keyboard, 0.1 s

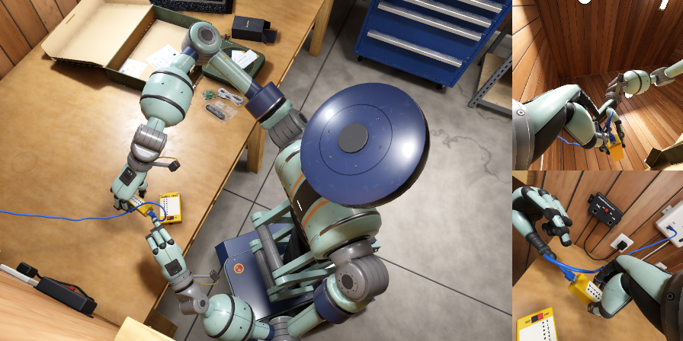R -293 995 418, -7 100 2, -65 -3 -76, 26, tips 14 24 125, 25 64 126, 6 65 126, -10 42 56. L -215 968 338, -52 16 84, 12 99 -11, 21, tips 15 -22 124, 15 -72 126, 6 -44 74, -10 -40 66. Camera 1142, 4 88 46, 100 -4 0

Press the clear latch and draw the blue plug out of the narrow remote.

R> x15
